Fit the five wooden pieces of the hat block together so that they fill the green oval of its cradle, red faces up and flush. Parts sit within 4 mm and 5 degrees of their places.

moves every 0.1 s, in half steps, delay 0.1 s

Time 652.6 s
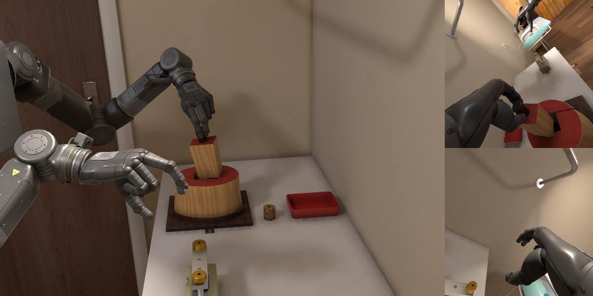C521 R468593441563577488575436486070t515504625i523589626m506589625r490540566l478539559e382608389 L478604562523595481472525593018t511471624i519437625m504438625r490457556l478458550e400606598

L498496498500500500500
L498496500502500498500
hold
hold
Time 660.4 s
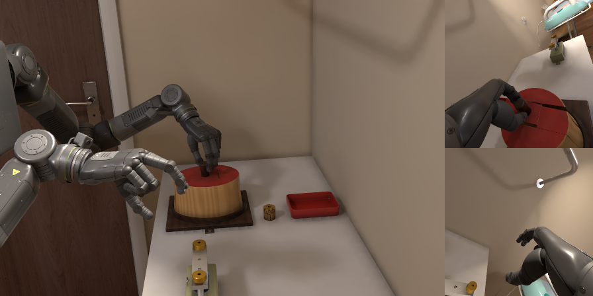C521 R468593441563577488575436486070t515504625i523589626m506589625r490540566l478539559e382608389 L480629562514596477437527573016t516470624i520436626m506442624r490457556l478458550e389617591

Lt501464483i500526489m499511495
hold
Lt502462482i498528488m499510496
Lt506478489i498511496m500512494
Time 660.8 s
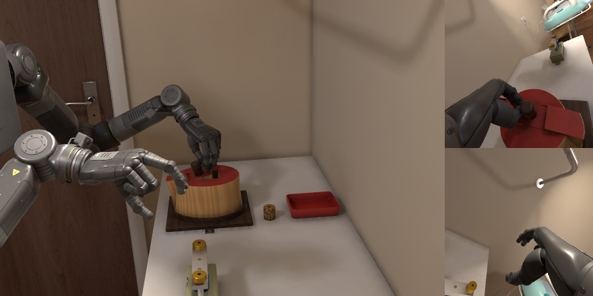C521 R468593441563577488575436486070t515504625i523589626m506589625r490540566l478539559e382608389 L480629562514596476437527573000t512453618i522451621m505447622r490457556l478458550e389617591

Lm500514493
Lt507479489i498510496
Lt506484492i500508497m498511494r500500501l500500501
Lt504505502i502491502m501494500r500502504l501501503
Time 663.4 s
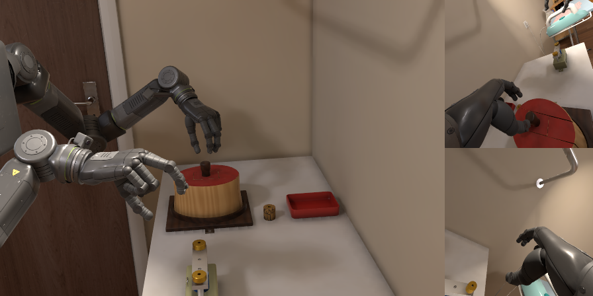C521 R468593441563577488575436486070t515504625i523589626m506589625r490540566l478539559e382608389 L480614562514596476437527573052t515487625i524420625m506420625r490460566l478460559e394613594

L500472498
L500486498
hold
hold
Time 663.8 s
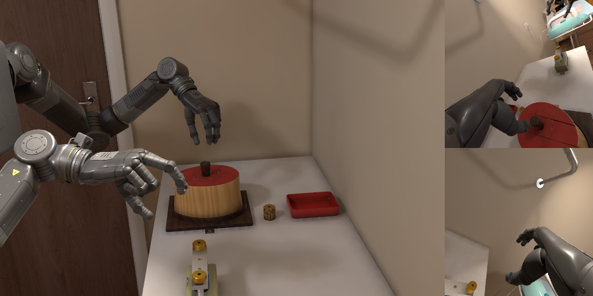C521 R468593441563577488575436486070t515504625i523589626m506589625r490540566l478539559e382608389 L480609562514596476437527573052t515487625i524420625m506420625r490460566l478460559e396611596

hold
hold
hold
hold
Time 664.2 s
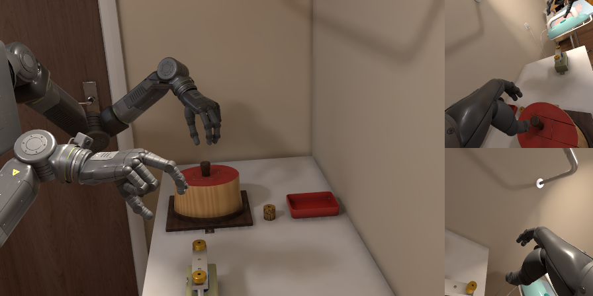C521 R468593441563577488575436486070t515504625i523589626m506589625r490540566l478539559e382608389 L480609562514596476437527573052t515487625i524420625m506420625r490460566l478460559e396611596

hold
hold
hold
hold
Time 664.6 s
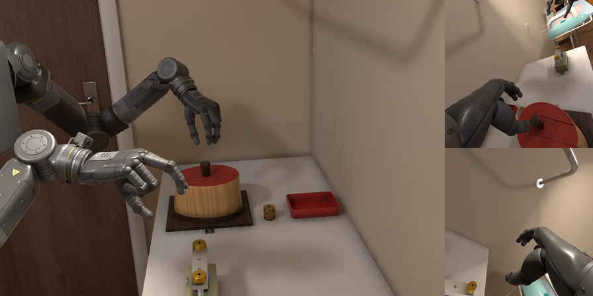C521 R468593441563577488575436486070t515504625i523589626m506589625r490540566l478539559e382608389 L480609562514596476437527573052t515487625i524420625m506420625r490460566l478460559e396611596

done
